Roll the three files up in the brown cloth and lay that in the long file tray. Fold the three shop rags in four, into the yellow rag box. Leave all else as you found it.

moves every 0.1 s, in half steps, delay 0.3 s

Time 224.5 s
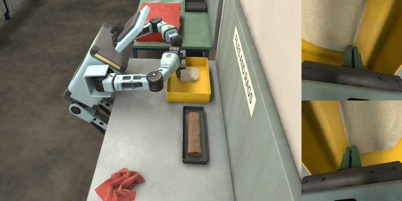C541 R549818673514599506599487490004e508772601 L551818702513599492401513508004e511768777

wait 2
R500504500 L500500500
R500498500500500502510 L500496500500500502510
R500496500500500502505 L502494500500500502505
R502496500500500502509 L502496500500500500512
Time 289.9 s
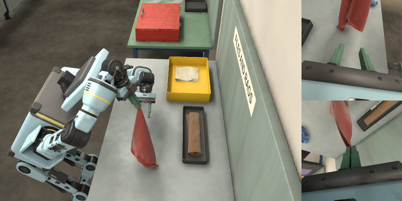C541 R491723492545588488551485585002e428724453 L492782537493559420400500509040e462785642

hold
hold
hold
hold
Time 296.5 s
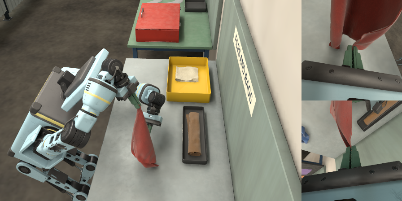C541 R491723492545588488551485585002e428724453 L494790508473560425406500534001e469784610

hold
hold
hold
hold
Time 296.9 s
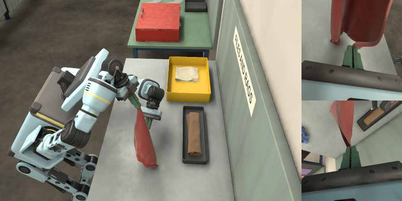C541 R491723492545588488551485585002e428724453 L494787511474562426406500533001e469783612

hold
hold
hold
L500498500
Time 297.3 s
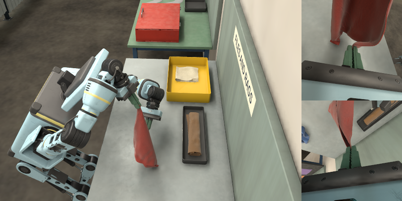C541 R491723492545588488551485585002e428724453 L494787511474562426406500533001e469783612

hold
hold
hold
hold
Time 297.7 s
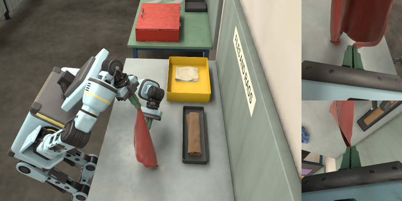C541 R491723492545588488551485585002e428724453 L494787511474562426406500533001e469783612

hold
R494500499507506503500 L496490519502496500500
R487500499514514507500 L490480539503494497500
R485500499518516508500e495496495 L488474546505494497500e496480548
R486502501516516509500e490494494 L487474544505494497500
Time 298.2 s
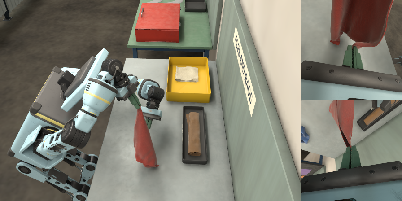C541 R490723491544589489553484583002e428724453 L494786512475562426405500532001e469782613

R485500499516516509500e492496493 L487474542505494497500
R486500501518516508500e494498493 L487474542506494499500
R486502501518516508500e494502491 L489472541506494499500
R484504503516516509500 L488474539505496497500
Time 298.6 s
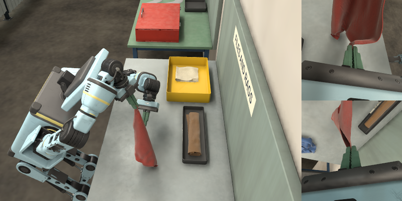C541 R487723491537593496564478574002e427723452 L491780522481566427404502527001e468778623

R484506503516516509500 L486472540505496497500
R486506503518516508500 L488472539505494497500
R486508503518518508500 L488472538505494497500
R487508505516518509500 L488472538503494497500
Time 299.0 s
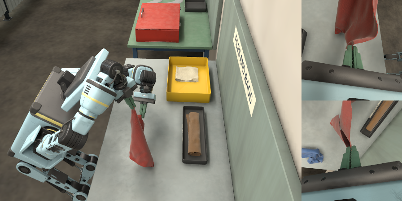C541 R483724492531595504574473562002e426723450 L489774532485569429403503523001e466774631

R487508505516516509500 L488472538504494499500
R485508507518516508500 L486472538506494499500
R485510505518516508500 L485472536505494497500
R487512505516516509500 L487472536505494497500
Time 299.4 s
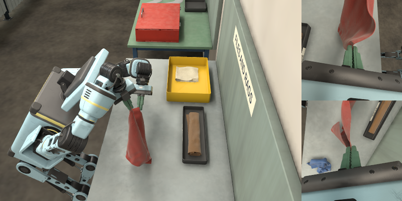C541 R481725493526596513583471548002e426725446 L486768540490571431402504518001e464771637

R487512507516516509500e489508478 L487470536505494497500e485474526
R486512509518516508500e491508477 L487472534505494497500e485474524
R486512509518516506500 L487472534505494497500e484476522
R486514509518516508500 L487472534505494497500
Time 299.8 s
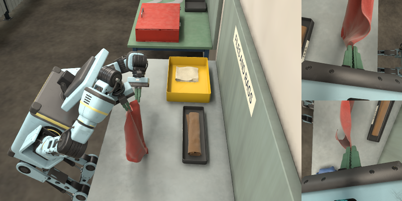C541 R478728495522595522590471533002e425728442 L483762548495574433401506514001e461766643

R486514509516516509500 L487472534505494497500
R486514511516516509500 L487470534503494497500
R486516511518516508500 L486470532505494497500
R488518511518516508500e505528474 L486472530506494499500
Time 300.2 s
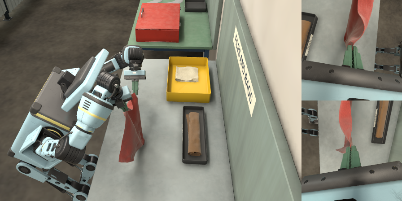C541 R474731497520592532595473518002e424731437 L480756556500577436401508509001e457761648

R488518511518516508500e505528476 L486472528506494499500
R488518513516516509500e499526478 L488472529505494497500
R487518515516516509500e500528480 L486470530505494497500
R485520516518516508500e504534479 L486468530503494497500
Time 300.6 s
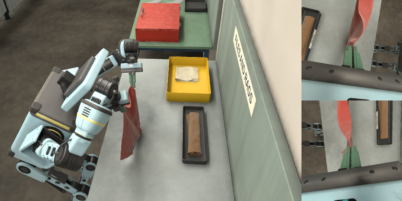C541 R471734499519589542597478502002e424737432 L477749562505579439401510505001e454756651

R485520516518516508500 L487470525503494497500
R489518515516516509500 L487472523505494497500
R494512510 L491482514
R497504503502502502500
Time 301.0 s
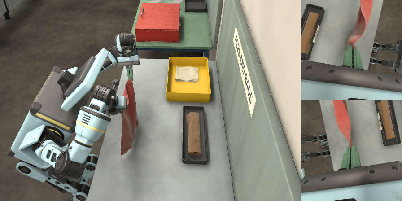C541 R468739503520584551598485487002e424743427 L474743569509581442401512501001e451752653

hold
hold
L500500500
hold
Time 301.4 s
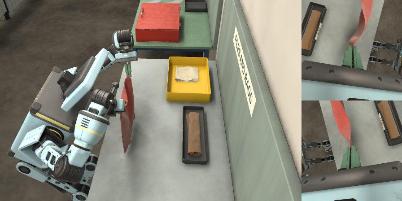C541 R467740504520582554598487483002e423744426 L473740571511582444401513500001e450751653

hold
hold
hold
hold
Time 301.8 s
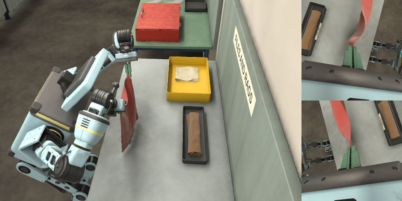C541 R467740504520582554598487483002e423744426 L473740571511582444401513500001e450751653

hold
hold
hold
hold
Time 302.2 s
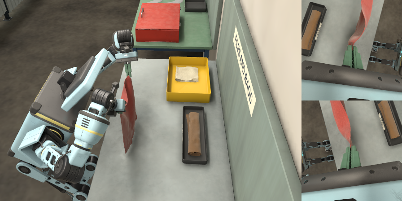C541 R467740504520582554598487483002e423744426 L473740571511582444401513500001e450751653

hold
hold
hold
hold
